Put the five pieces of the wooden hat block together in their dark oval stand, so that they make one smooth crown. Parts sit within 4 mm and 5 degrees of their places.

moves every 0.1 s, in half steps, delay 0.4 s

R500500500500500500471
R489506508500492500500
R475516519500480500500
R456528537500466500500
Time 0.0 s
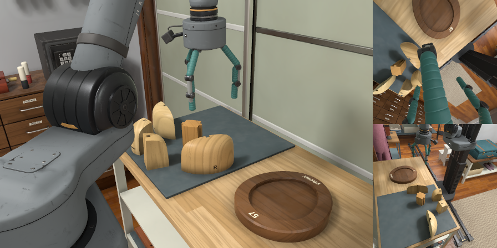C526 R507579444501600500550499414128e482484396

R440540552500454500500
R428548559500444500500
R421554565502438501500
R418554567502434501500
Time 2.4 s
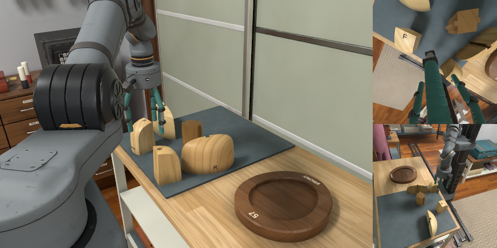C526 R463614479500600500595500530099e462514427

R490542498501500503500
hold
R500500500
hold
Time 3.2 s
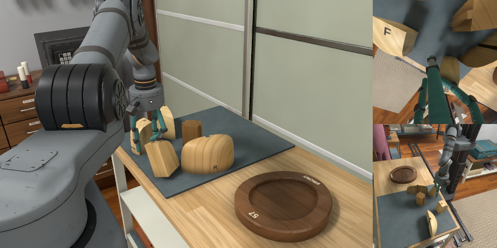C526 R464629478500600500595500532070e463522430

R500466500
R500466500
R500466500
R500466500498500499519
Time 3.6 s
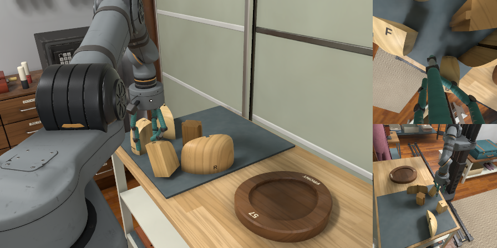C526 R464627478500600500595500532071e463521429

R500460500
R503454499500502500500
R514454493500508500500
R530460488500518500500
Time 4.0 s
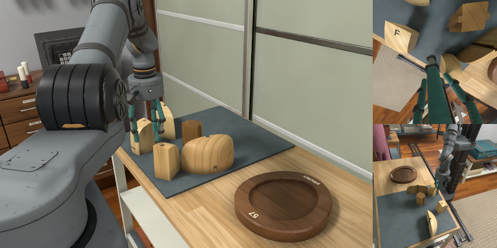C526 R464620478500600500595500532079e463517427

R551478480499530502500
R563498474499536502500
R558514476498532499500
R536516484498522499500
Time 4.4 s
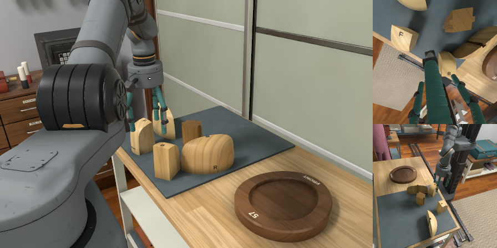C526 R466611477500600500596500528099e463511425

R517510492500512500500
R504502497500504500500
R500500500
hold
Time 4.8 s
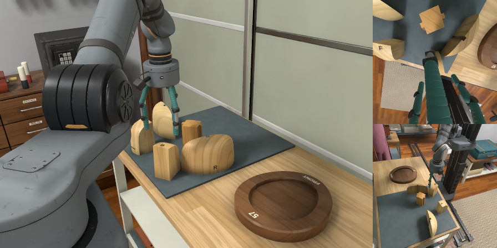C526 R478610472500600500600500505099e470507422

hold
R500500500
hold
hold
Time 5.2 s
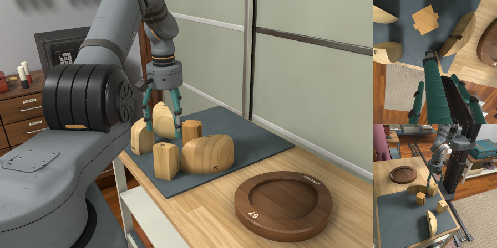C526 R479611472500600500600500502099e472508422

R499522502500496500500
R496546505500492500500
R496564505500492500500
R498568504500496500480
R500562500
R500546500
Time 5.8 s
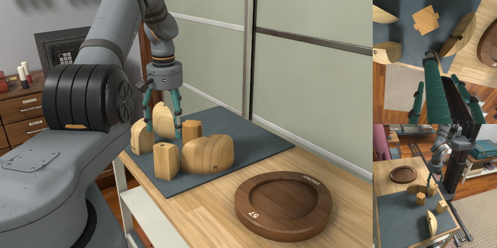C526 R479613472500600500600500503099e472509422

R500524500503500499500
hold
hold
hold
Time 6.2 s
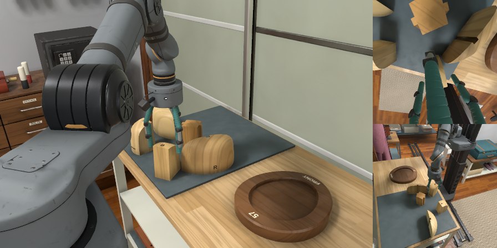C526 R479627472500600499600500507095e472518426

hold
hold
R500500500500500500460
R500500500500500500460
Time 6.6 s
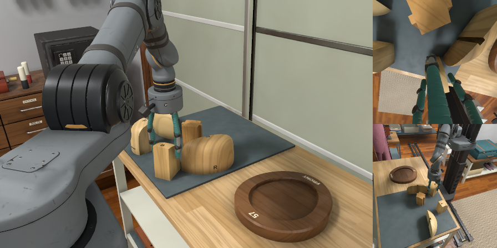C526 R479630472500600500600500507079e472519427

R500500500500500500460
R500500500500500500460
R500500500500500500460
R500500500500500500490
R500500500500500500490
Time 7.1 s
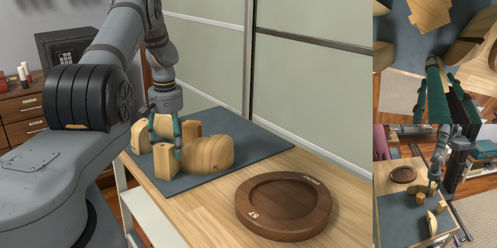C526 R479630472500600500600500507072e472519427

R500500500500500500490
hold
hold
hold
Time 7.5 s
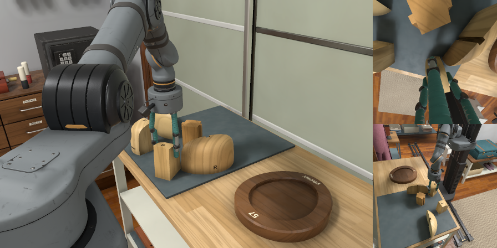C526 R478629472500600500600500507063e472519427

hold
R500476500500510500500
R500446500500520500500
R500414500500532500500
R501394498499540502500
R504384495497550501500
R511388492497558501500
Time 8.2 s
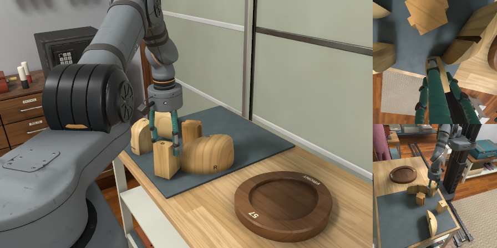C526 R479626473500600500600500502063e472518426

R523418480498564499500
R537452469498568499500e506464472
R545482459498570499500
R550500455498570499500
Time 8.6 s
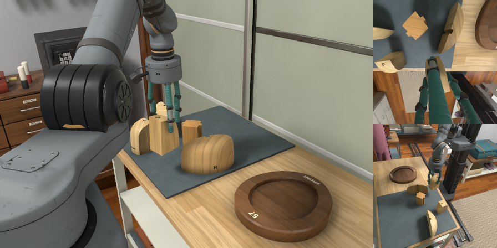C526 R479604472500600500595500469063e471506421

R553512452500568500500
R556514451499570502500
R556514451497570501500
R556516451498568499500
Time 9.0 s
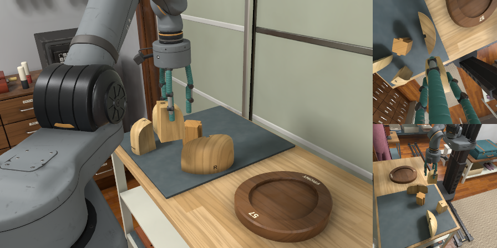C526 R487595465500600500568500427063e473497414

R554518450498568499500
R554516450500570500500
R554514450500570500500
R554514450498568499500
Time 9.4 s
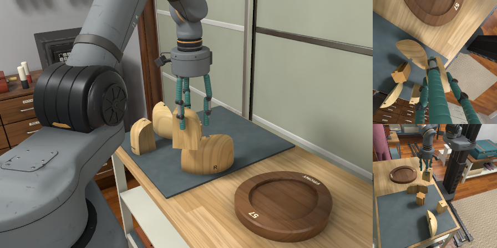C526 R499599455500600500522500403063e479494409

R553516452498568499500
R553518452498570499500
R554516450500570500500
R554516450500568500500
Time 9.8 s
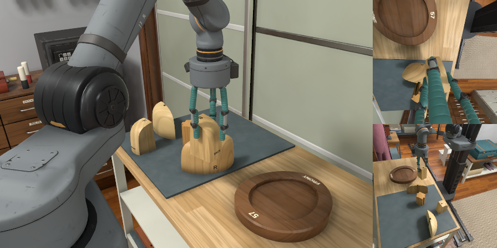C526 R511602444500600500471500404063e486493405

R554516450500568500500
R554516450498570499500
R556516451498568499500
R555516453500568500500
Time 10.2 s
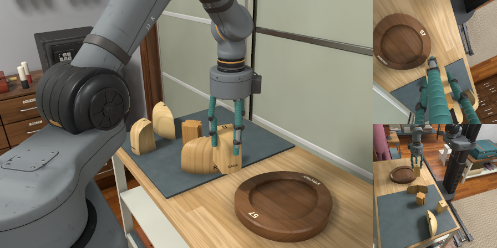C526 R523606434500600500427500432063e493494400

R551518453500570500500
R546518458501568498500
R531522472499562497500
R515524487498554499500
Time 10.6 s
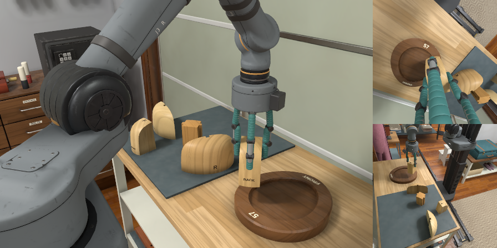C526 R535610423500600500403500477063e501496396

R504520497498542499500
R500514500500528500500
R498508499500514500500
hold
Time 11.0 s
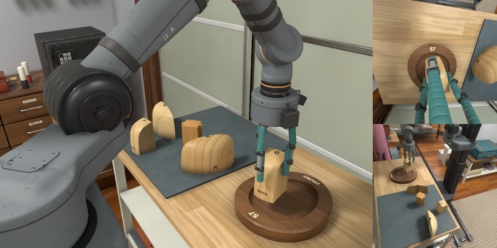C526 R543615416500600500403500525063e508499392

R500498500
hold
hold
R500510500
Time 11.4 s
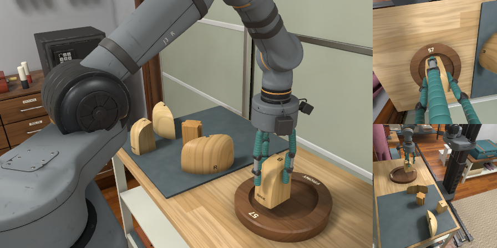C526 R543618415500600500410500543063e510502393

R498522499502498501500
R498524499
R499520497
R500516500
R500514500
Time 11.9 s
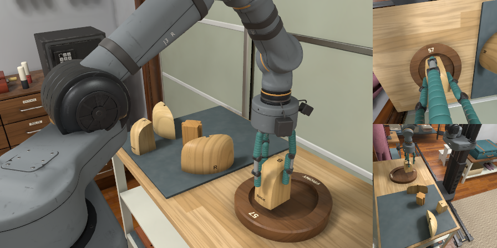C526 R543619416500600500409500542063e510503393

R500514500
R500514500
hold
hold
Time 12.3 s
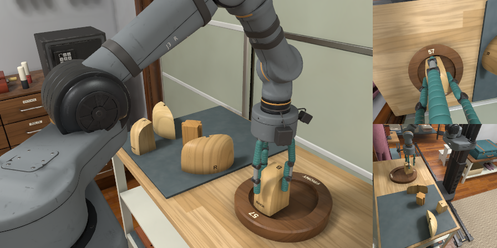C526 R543624415499600500409499542063e512506393

hold
hold
R500500500500500500510
R500500500500500500509
